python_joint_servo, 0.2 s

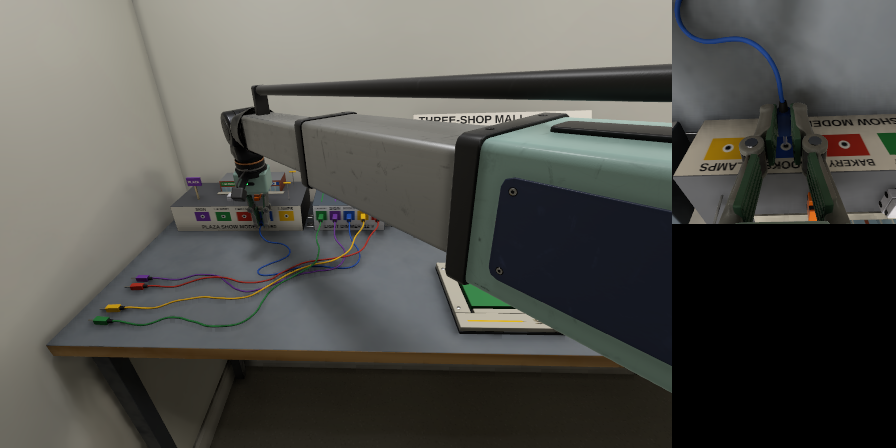R joints 54 85 203 212 -3 -81 36, 563 -724 55, 0 -8 -100, 100 0 0, 11. Torso joints 666. Base. Camera 333 -55 421, 6 -87 -49, -100 -5 -3
arm.servo_j([0.943, 1.486, 0.203, 0.212, -0.046, -1.420, 0.630])
arm.gripper.move(0.011)
torso.move(0.666)
base.move(0.000, 0.000, 0.000)

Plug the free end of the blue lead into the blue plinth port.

arm.servo_j([0.952, 1.487, 0.209, 0.217, -0.045, -1.420, 0.621])
arm.gripper.move(0.000)
